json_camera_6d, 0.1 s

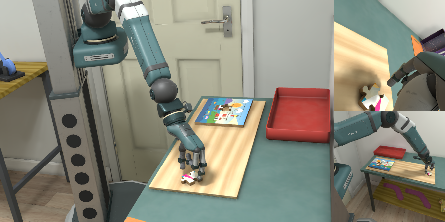R 69 168 1193, -1 95 32, 58 27 -77, 40, tips 15 8 124, 15 84 126, 7 43 72. Camera 699, -10 -90 -42
{"arm": {"position": [0.069, 0.168, 1.193], "rotation": [0.812, -0.184, 0.554, 0.584, 0.267, -0.767], "gripper": 0.040, "thumb": [0.015, 0.008, 0.124], "index": [0.015, 0.084, 0.126], "middle": [0.007, 0.043, 0.072]}}

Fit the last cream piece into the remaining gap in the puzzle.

{"arm": {"position": [0.070, 0.166, 1.194], "rotation": [0.863, -0.229, 0.451, 0.503, 0.299, -0.811], "gripper": 0.039, "thumb": [0.015, 0.010, 0.124], "index": [0.015, 0.084, 0.126], "middle": [0.007, 0.043, 0.073]}}
